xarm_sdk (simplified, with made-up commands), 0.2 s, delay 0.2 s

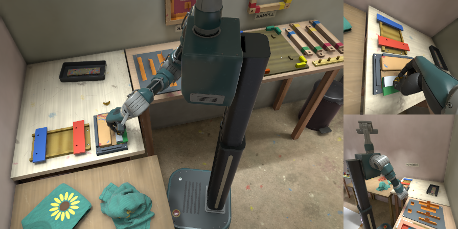R 383 31 64, 0 1 -100, 97 -24 0, 6, tips 21 32 124, 15 62 125, 6 44 74, -10 40 66, -21 39 59. Base. Camera 59 687 1005, 9 -63 -77, -99 -12 -1
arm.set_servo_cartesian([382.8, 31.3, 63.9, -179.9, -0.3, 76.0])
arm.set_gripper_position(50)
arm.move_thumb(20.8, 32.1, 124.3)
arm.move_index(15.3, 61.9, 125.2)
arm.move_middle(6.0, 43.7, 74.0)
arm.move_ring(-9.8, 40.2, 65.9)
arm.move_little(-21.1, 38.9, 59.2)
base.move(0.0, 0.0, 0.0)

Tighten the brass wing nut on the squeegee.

arm.set_servo_cartesian([382.5, 32.4, 63.6, -179.8, -0.5, 80.2])
arm.set_gripper_position(8)
arm.move_thumb(19.6, 36.0, 123.2)
arm.move_index(14.3, 61.2, 125.5)
arm.move_middle(5.9, 43.6, 74.0)
arm.move_ring(-9.9, 40.2, 65.2)
arm.move_little(-20.8, 38.9, 59.2)
base.move(0.1, 0.0, 0.0)
